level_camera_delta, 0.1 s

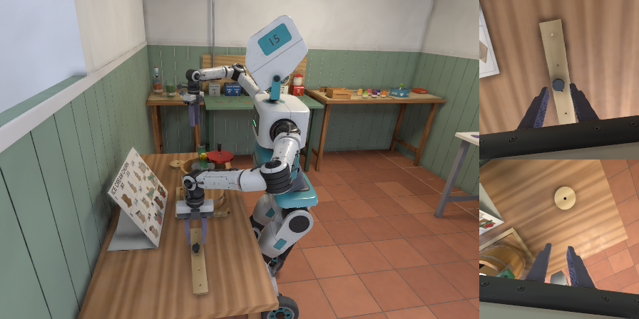R -230 516 1569, 0 100 0, 45 0 89, 34. L -136 753 883, 0 100 0, 99 0 16, 46. Base. Camera 823, 2 42 91, 100 -4 0

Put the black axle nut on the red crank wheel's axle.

R500500500 L499516503
